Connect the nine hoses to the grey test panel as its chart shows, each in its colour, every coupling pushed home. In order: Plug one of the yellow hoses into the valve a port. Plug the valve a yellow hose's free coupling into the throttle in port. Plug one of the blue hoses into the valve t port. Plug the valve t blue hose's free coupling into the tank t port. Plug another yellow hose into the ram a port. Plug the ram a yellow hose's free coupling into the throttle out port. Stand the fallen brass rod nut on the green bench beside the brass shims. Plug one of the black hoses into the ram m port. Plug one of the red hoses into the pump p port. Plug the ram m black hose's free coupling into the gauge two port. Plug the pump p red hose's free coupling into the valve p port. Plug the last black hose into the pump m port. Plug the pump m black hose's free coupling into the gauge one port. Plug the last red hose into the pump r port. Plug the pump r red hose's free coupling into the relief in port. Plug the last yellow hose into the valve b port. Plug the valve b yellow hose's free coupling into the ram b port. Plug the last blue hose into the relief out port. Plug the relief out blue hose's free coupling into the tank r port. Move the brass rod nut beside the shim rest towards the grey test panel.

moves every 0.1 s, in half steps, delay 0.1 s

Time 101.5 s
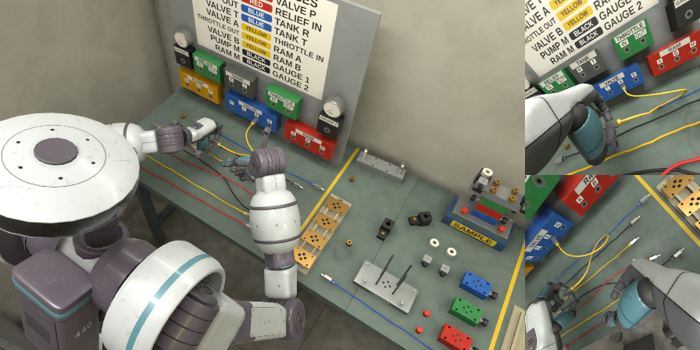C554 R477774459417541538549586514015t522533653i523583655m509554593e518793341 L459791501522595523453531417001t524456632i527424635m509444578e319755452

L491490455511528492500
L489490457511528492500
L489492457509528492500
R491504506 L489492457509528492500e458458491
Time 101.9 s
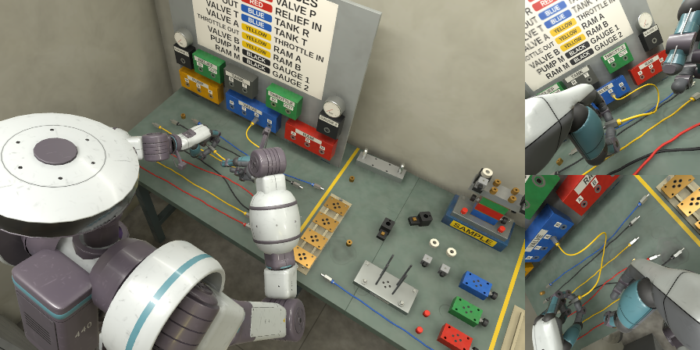C554 R477774459417541538549586514015t522533653i523583655m509554593e518793341 L457789492531591525439540431001t524456632i527424635m509444578e309748449

R476512514 L491490457509528492500e460458492
R459520523 L489492457511526492500e464462492
R444528531e477506522 L489492457511528494500e466466489
R444526531e499494520 L490492461509526494500e472470490
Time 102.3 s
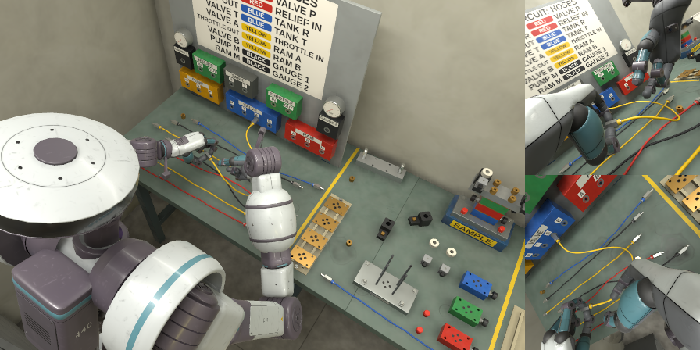C554 R472777462417541538548586514015t522533653i523583655m509554593e516793342 L456787482541588526429548448001t524455632i527424635m509444578e300740446

R455520525e510488515 L491494471505520495500e479476493
R476514514 L495498483503512495500e487484496
R491506506 Le496492499
L500498498500502500500
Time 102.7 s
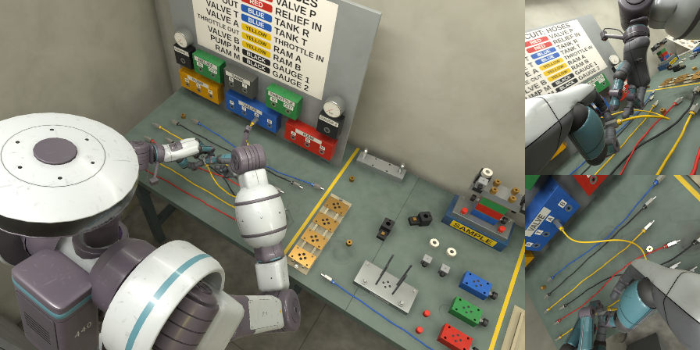C554 R463781467417541538549586514015t522533653i523583655m509554593e515793346 L454786475547585524424553462001t524455632i527424635m509444578e295735445

L500498500
hold
hold
R500502500501498506500
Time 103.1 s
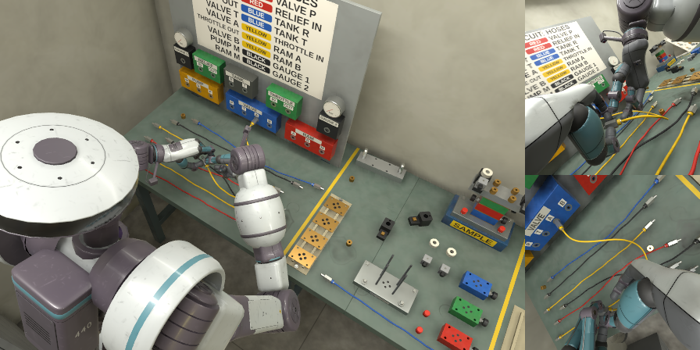C554 R462781467417541538549586514015t522533653i523583655m509554593e515792346 L454786475547585524424553463001t524455632i527424635m509444578e295734445

R498506500500498514500
R498508500501498518500
R498508500503496520500
R498508500503496522500
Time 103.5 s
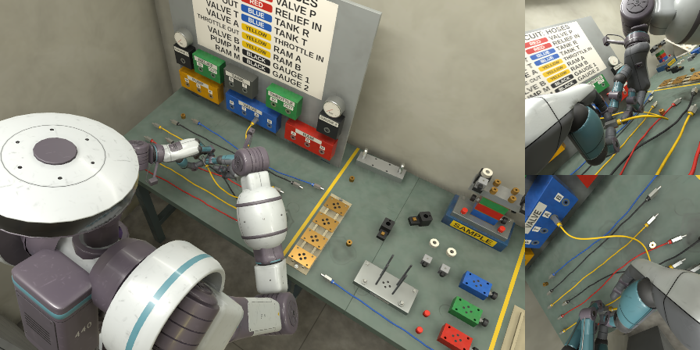C554 R462782467413534537541590515015t522533653i523583655m509554593e513794344 L454786475548585523424553463001t524455632i527424635m509444578e295734445

R496508501502496522500
R496508501502496522500
R496508503503496522500
R494510503503498522500e503504483
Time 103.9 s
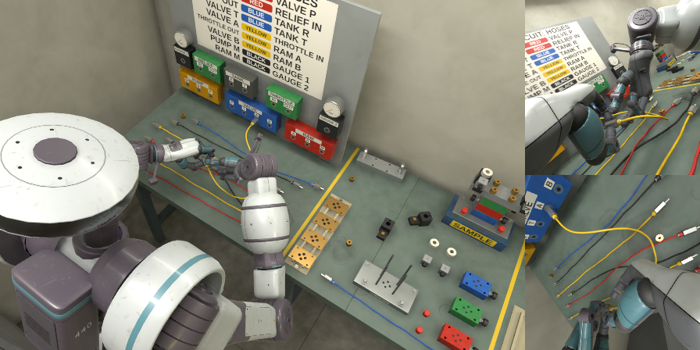C554 R461783468409521535528595517015t522533653i523583655m509554593e510796341 L454786475547585524424553463001t524455632i527424635m509444578e295734445

R490510504501498520500e520496485
R483506507500498512500e512496496
R475504508501498506500e495502505
R481502507
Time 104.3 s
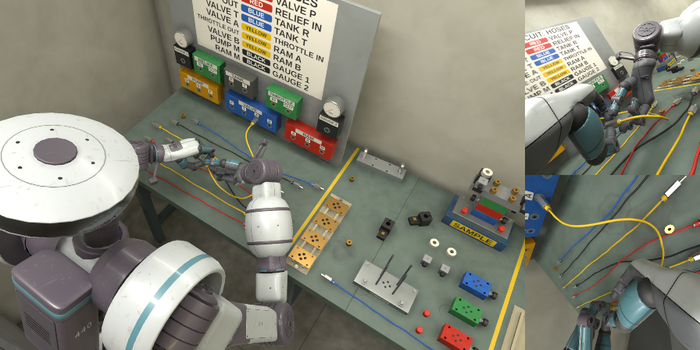C554 R459784468406506533512597519015t522533653i523583655m509554593e511797338 L455785475547585524424553463001t524455632i527424635m509444578e295734445

hold
R498498500
hold
Rt500503500i500499500
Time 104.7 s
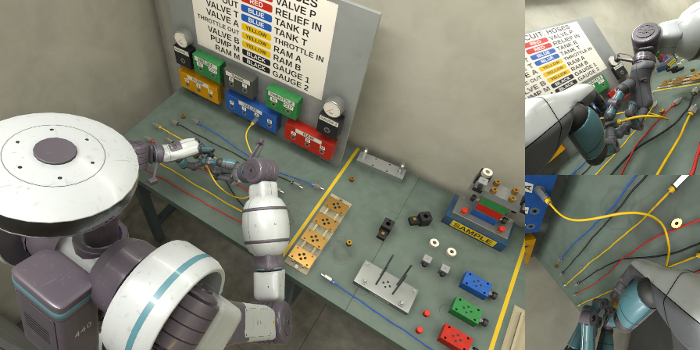C554 R456784469406505533511597519015t522533653i523583655m509554593e510797339 L454785475548585524424553463001t524455632i527424635m509444578e295734445

Rt500506500i500496500
hold
Rt500505500i501496500
Rt500505500i501496500
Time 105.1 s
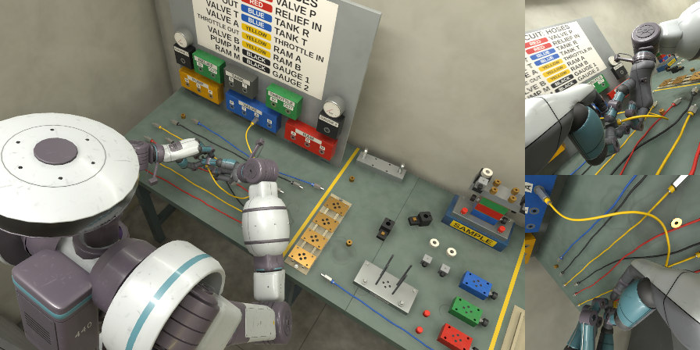C554 R456784469406505533511597519010t522536653i523581655m509554593e510797339 L454786475548585524424553463001t524455632i527424635m509444578e295734445

Ri500496500
Rt500505500i500496500
Rt499499499i500496500
Rt500502499i500499500
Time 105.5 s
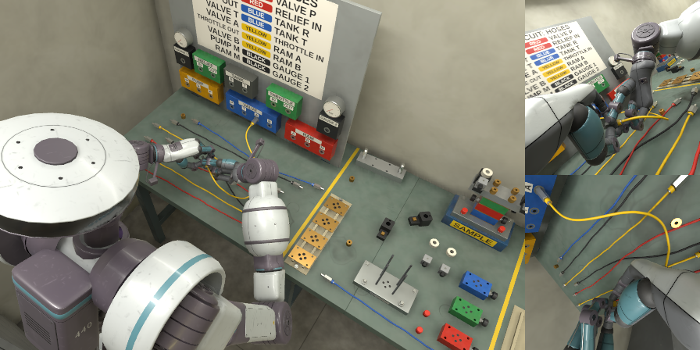C554 R456784469406505533511597519003t522541654i524576655m509554593e510797339 L454786475547585524424553463001t524456632i527424635m509444578e295734445

Rt500510497i501492497m500500498
Rt502520494i503484494m500499496
Rt503525492i504479492
Rt503523492m500500496
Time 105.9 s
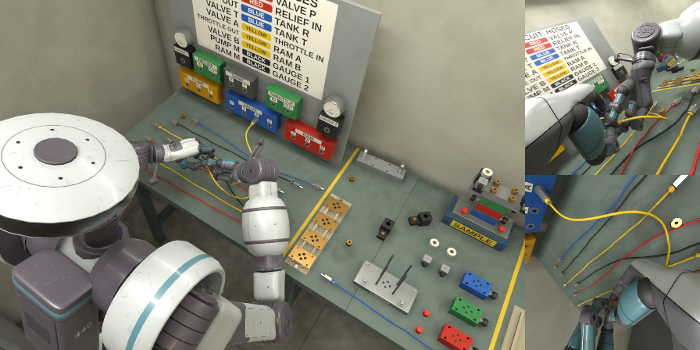C554 R456784469406505533511597519001t521542653i524574654m509554592e510797339 L454786475548585524424553463001t524455632i527424635m509444578e295734445

Rm500500496
Ri503479492m500500496
Rm500500496
hold
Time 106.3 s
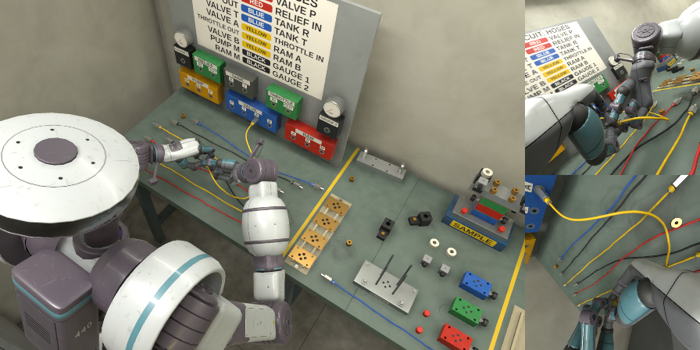C554 R456784469406505533511597519000t522544653i525574654m509554586e510797339 L454786475548585524424553463001t524455632i527424635m509444578e295734445

Rm500500496
Le498518486
Rm500501497 Le498534476
Le497540470
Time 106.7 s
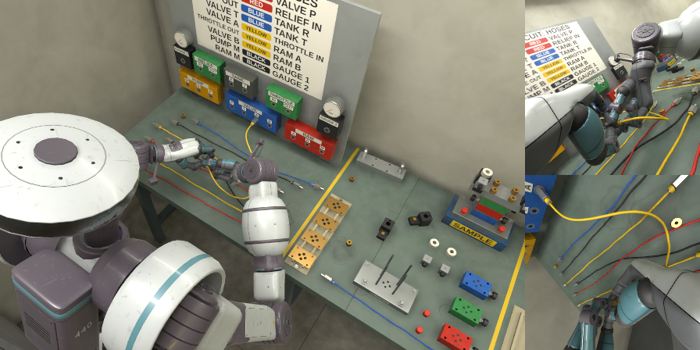C554 R456784469406505533511597519000t522544653i525574654m509554582e510797339 L454786475548585524424553463001t524456632i527424635m509444578e295736444

Le499540470
Rm500501498 Le501540469
L500500500e501542467
Le503544465
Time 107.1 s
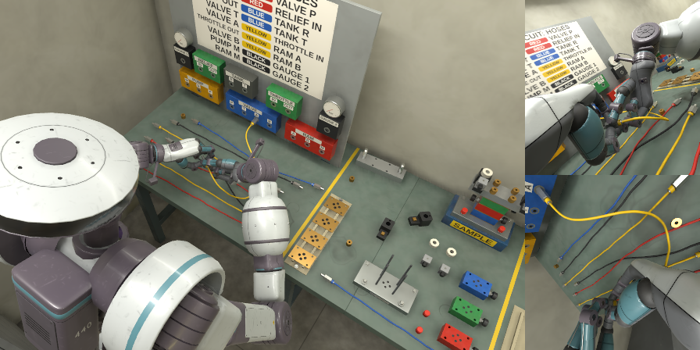C554 R456784469406505533511597519000t522544653i525574654m509555579e510797339 L454786475547585523424553463001t524456632i527424635m509444578e295744438

Le504546465
Le506548463
Le510548460
Le511548458
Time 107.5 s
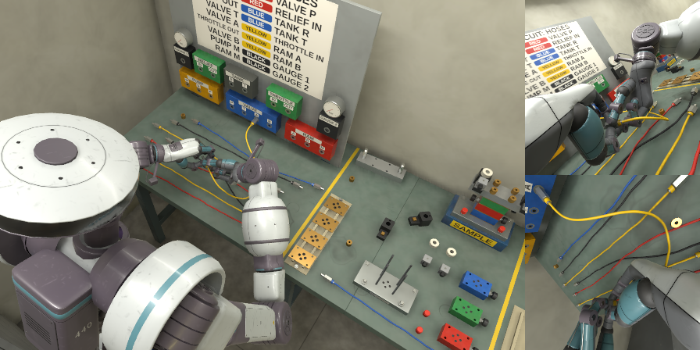C554 R456784469406505533511597519000t522544653i525574654m509556578e510797339 L455786475547585523424553463001t524456632i527424635m509444578e296754430

Le513552457
Rt504522492 L498500500e517554455
Le521554452
Lt502491496e526554449
